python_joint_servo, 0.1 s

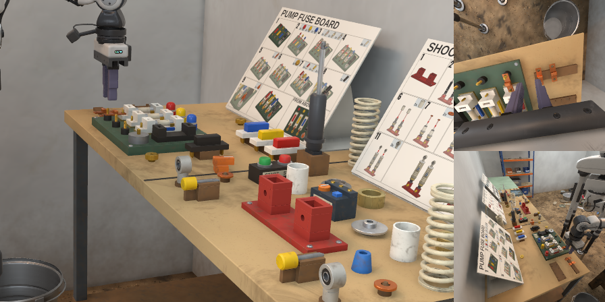R joints -61 105 90 123 77 82 -28, 643 -12 839, 0 0 -100, 56 83 0, 24. Torso joints 528. Base. Camera -728 -1085 1208, 84 46 -28, 50 -87 6
arm.servo_j([-1.056, 1.834, 1.562, 2.145, 1.348, 1.437, -0.485])
arm.gripper.move(0.024)
torso.move(0.528)
base.move(0.000, 0.000, 0.000)

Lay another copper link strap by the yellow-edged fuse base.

arm.servo_j([-1.081, 1.813, 1.594, 2.064, 1.372, 1.438, -0.394])
